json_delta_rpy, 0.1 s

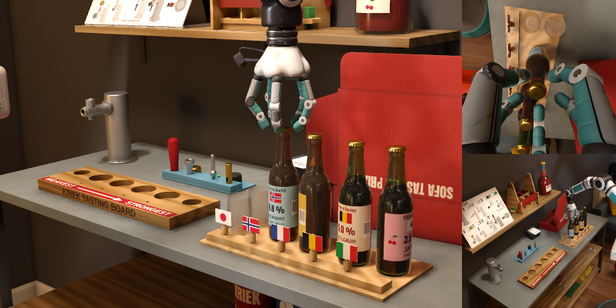R 638 -320 247, 0 0 -100, 54 -84 0, 50, tips 0 -33 146, 31 -10 146, 19 26 146, -19 26 146, -31 -10 146. Camera -522 -933 510, 82 52 -24, 53 -85 -2

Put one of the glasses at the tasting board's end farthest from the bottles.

{"arm": {"position": {"x": 1.3, "y": -0.1, "z": 2.7}, "rotation": {"roll": -0.2, "pitch": -0.1, "yaw": -1.8}, "grip": 0.42, "thumb": {"thumb_x": 0.0, "thumb_y": -3.1, "thumb_z": 0.0}, "index": {"index_x": 2.7, "index_y": -0.6, "index_z": 0.0}, "middle": {"middle_x": 1.1, "middle_y": 1.3, "middle_z": 0.0}, "ring": {"ring_x": -1.7, "ring_y": 2.3, "ring_z": 0.0}, "little": {"little_x": -2.5, "little_y": -0.5, "little_z": 0.0}}}
